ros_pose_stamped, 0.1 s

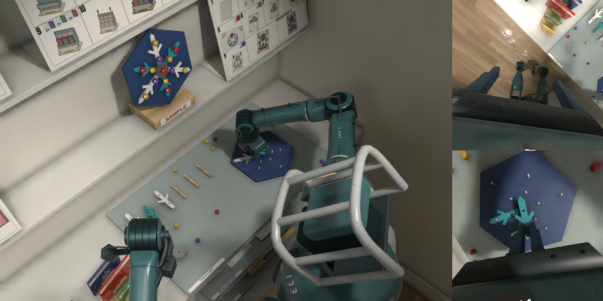R 329 -556 64, -15 -21 -97, -81 59 0, 12. L 401 115 388, 0 0 -100, 0 -100 0, 110. Base. Camera 139 481 1354, 18 -61 -77, -96 -27 -1
right_pose: {position: {x: 0.3289, y: -0.5563, z: 0.0639}, orientation: {x: 0.448, y: -0.885, z: 0.060, w: 0.114}}
right_gripper: {position: 0.0120}
left_pose: {position: {x: 0.4008, y: 0.1149, z: 0.3882}, orientation: {x: 1.000, y: 0.001, z: 0.000, w: 0.000}}
left_gripper: {position: 0.1100}
base: {forward: 0.0000, left: 0.0000, turn_left: 0.000}

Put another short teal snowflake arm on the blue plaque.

right_pose: {position: {x: 0.2983, y: -0.5889, z: 0.0631}, orientation: {x: 0.332, y: -0.935, z: 0.046, w: 0.120}}
right_gripper: {position: 0.0000}
